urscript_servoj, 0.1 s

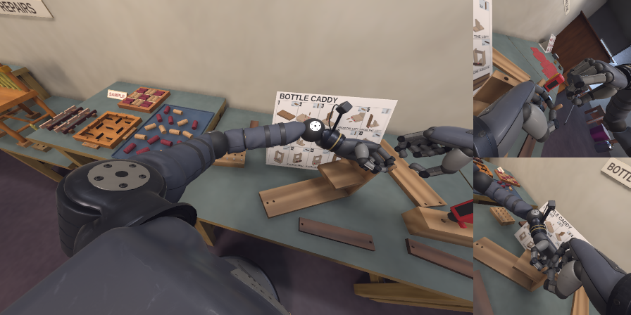R joints 73 45 -52 102 93 -71 -5, 541 -110 268, 1 20 -98, 52 83 18, 7, tips 17 31 106, 18 62 107, 7 44 74, -10 41 66, -21 39 60. L joints 56 22 -59 83 120 -39 30, 536 -108 226, -52 -85 -8, -85 51 13, 0, tips 18 -36 106, 19 -54 107, 7 -45 65, -10 -42 57, -22 -41 52. Torso joints 662. Base. Head 40 51. Camera 109 49 568, 48 41 -77, 64 -77 0
servoj([1.2665, 0.7844, -0.9075, 1.7776, 1.6175, -1.2324, -0.0847]) # right
rq_move(237) # right
set_thumb([0.017, 0.031, 0.106]) # right
set_index([0.018, 0.062, 0.107]) # right
set_middle([0.007, 0.044, 0.074]) # right
set_ring([-0.010, 0.041, 0.066]) # right
set_little([-0.021, 0.039, 0.060]) # right
servoj([0.9788, 0.3896, -1.0359, 1.4556, 2.0906, -0.6853, 0.5318]) # left
rq_move(255) # left
set_thumb([0.018, -0.036, 0.106]) # left
set_index([0.019, -0.054, 0.107]) # left
set_middle([0.007, -0.045, 0.065]) # left
set_ring([-0.010, -0.042, 0.057]) # left
set_little([-0.022, -0.041, 0.052]) # left
set_torso([0.662])
set_base([0.000, 0.000, 0.0000])
set_head([0.6993, 0.8861])

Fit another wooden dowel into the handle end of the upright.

servoj([1.2712, 0.7773, -0.9156, 1.7764, 1.6069, -1.2388, -0.0794]) # right
set_middle([0.006, 0.044, 0.074]) # right
set_ring([-0.010, 0.040, 0.065]) # right
set_little([-0.021, 0.039, 0.059]) # right
servoj([0.9785, 0.3900, -1.0354, 1.4553, 2.0913, -0.6861, 0.5307]) # left
rq_move(254) # left
set_thumb([0.018, -0.039, 0.105]) # left
set_index([0.020, -0.050, 0.105]) # left
set_little([-0.021, -0.040, 0.053]) # left
set_base([0.000, 0.000, 0.0003])
set_head([0.6970, 0.8867])
